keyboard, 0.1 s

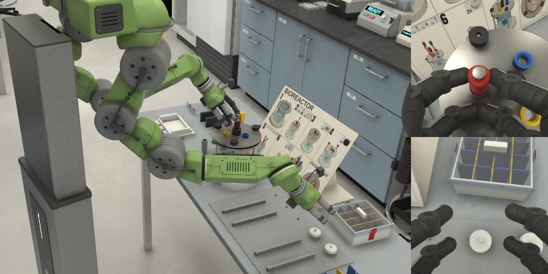R 372 927 1232, 58 75 33, 49 0 -87, 50, tips 19 -33 147, 18 33 147, -18 33 146, -18 -33 147. L 127 828 1604, 63 77 -6, -13 2 -99, 13, tips 19 14 145, 18 -15 145, -18 -5 141, -18 4 141. Base. Camera 1033, 2 49 87, 100 -3 0

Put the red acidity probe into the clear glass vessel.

R> x1 L> f1 s1 x13
